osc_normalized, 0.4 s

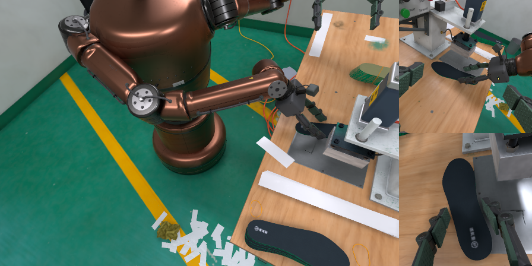R 469 512 777, 31 66 -68, 91 -42 0, 63. L 285 587 995, 85 -22 -48, -24 -97 1, 138. Camera 855 152 1407, -56 -5 -83, 9 99 -12

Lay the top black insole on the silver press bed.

[-0.070, -0.143, 0.139, 0.000, 0.000, 0.000, 0.09, 0.000, 0.000, 0.000, 0.000, 0.000, 0.000, -1.00]
